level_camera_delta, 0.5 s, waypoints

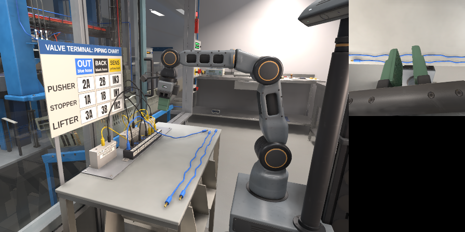R -40 186 846, -16 99 3, 15 -1 99, 19. Base. Camera 408, 0 26 97, 100 -1 0

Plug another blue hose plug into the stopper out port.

R577478592499473456500 B500500500
